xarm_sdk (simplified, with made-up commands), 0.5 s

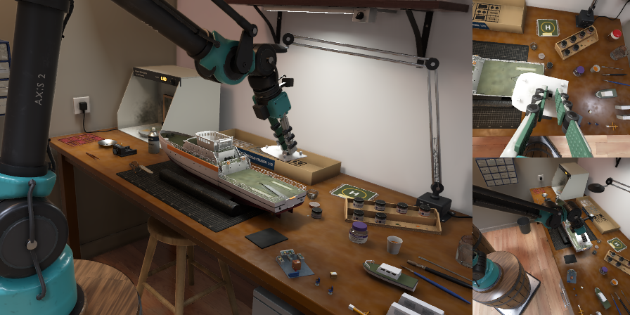R 668 446 962, 38 31 -87, 64 -77 0, 18. Camera 598 -612 1280, -6 94 -32, 100 8 5
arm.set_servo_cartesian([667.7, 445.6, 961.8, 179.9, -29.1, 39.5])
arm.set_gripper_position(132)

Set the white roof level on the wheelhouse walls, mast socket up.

arm.set_servo_cartesian([591.1, 535.2, 977.4, 180.2, -29.3, 42.0])
arm.set_gripper_position(104)
